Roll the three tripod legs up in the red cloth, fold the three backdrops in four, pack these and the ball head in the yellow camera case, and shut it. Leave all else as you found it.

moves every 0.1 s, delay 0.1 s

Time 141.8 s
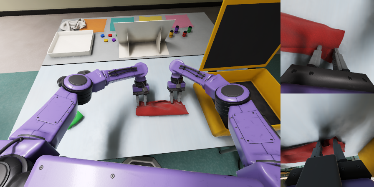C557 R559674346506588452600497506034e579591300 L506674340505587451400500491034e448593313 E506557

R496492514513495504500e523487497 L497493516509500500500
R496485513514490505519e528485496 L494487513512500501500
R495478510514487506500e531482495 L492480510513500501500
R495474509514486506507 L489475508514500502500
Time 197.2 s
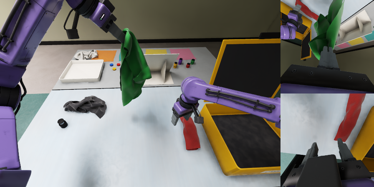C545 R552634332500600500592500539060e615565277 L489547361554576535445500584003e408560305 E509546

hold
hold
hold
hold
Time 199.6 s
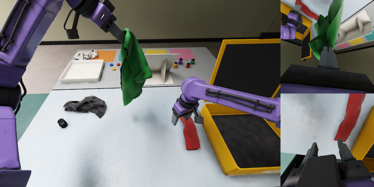C545 R552634332500600500592500539060e615565277 L489547361554576535445500584003e408560305 E509546

hold
hold
hold
hold
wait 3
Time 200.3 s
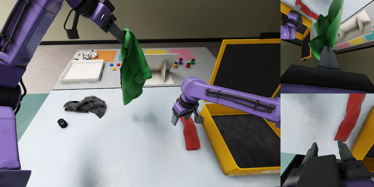C545 R552634332500600500592500539060e615565277 L489547361554576535445500584003e408560305 E509546

R499499501500499501500
R498498502501497502500
R496495505503495504500
R494493507505492507500
R492491509507490509500
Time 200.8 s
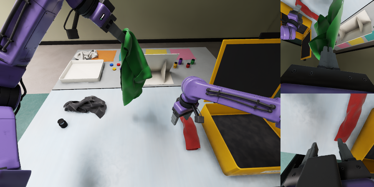C545 R552633332498600501591501541060e615566277 L489547361554576535445500584003e408560305 E509546

R491489510508489511503
R489488512509488511500
R489488512509487512500
R489487512509487512500
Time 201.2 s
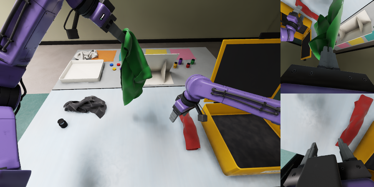C545 R549630335487599508585507552063e618568275 L489547361554576535445500584003e408560305 E509546

R489487512509487512500
R489487511509487512500
R489487511509487512500e507513493
R489487511509487513500e506514494
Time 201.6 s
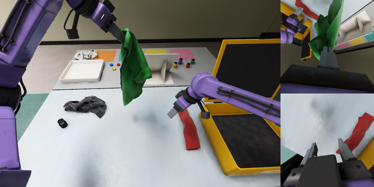C545 R545626339472595515575512565063e620571272 L489547361554576535445500584003e408560305 E509546

R489487511509488513503e505514495
R489486511509488512500e504514497
R489486511509488512500e503513497
R489486510509487512500
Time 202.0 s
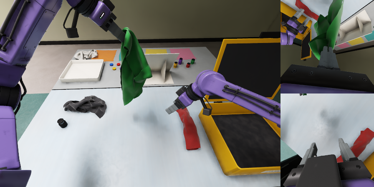C545 R541621343457588519563514576066e622575271 L489546361554576535445500584003e408560305 E509546

R489487510509487512500
R489486510509487512500
R489486510509487512500
R489485510509487513500
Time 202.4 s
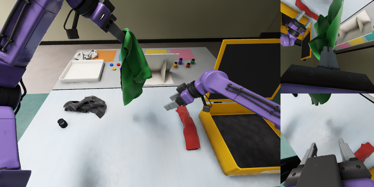C545 R538617346443580520549514586066e622579270 L489547361554576535445500584003e408560305 E509546

R489486509509487513503
R489485510509488513500
R489486509509488512500
R489486509509488512500
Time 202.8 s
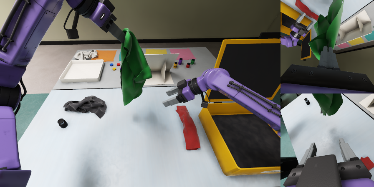C545 R534612350430569518534510593069e621583271 L489547361554576535445500584003e408560305 E509546

R489486509509487512500
R491486508508488511500
R492488507507489510500
R494490505506492508500
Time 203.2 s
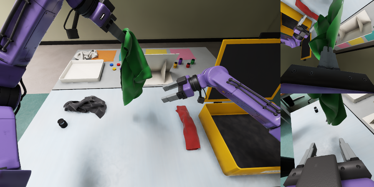C545 R531608353419557514520504598069e618587274 L489547361554576535445500584003e408560305 E509546

R496494504504495506500
R498496502
hold
hold
